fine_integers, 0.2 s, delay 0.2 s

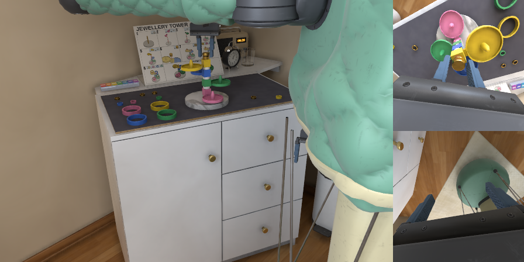R 441 -82 656, -14 10 -98, -56 -83 0, 110. L 745 260 1011, 0 0 -100, 37 93 0, 36. Camera -634 472 1329, 90 -11 -42, -13 -99 -3
44122,-8175,65599,-29447,9016,2577,11000,74468,26027,101078,5905,30826,-7,3571

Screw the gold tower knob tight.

44131,-8177,65584,-29448,9015,2578,11000,74449,26047,101110,-8420,30271,81,3571
